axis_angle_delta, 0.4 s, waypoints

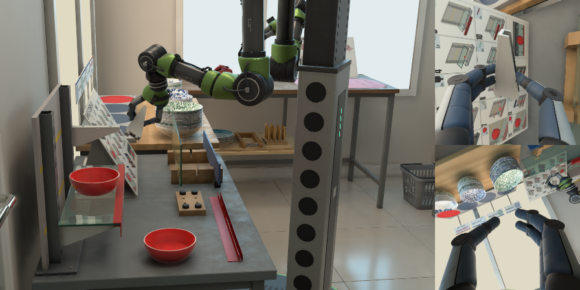R 275 -431 365, 64 55 -53, -46 83 31, 25, tips 0 -22 145, 12 21 146, -12 20 146. L 462 172 147, 59 -9 -80, -78 -33 -53, 26, tips 0 18 144, 12 -24 146, -12 -26 146. Base. Camera -473 1778 591, 36 -89 -28, -92 -38 2

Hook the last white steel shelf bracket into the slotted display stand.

right position: 0.0 0.0 0.0; gripper: 2.5; thumb: 0.0 0.0 0.0; index: 0.0 0.0 0.0; middle: 0.0 0.0 0.0
left position: -0.3 2.8 7.3; rotation: -0.10 -0.76 -0.65 25.4; gripper: 1.1; thumb: 0.0 -2.2 -1.0; index: 0.0 2.1 -0.8; middle: 0.0 2.0 -0.7
base: 0.0 0.0 0.0
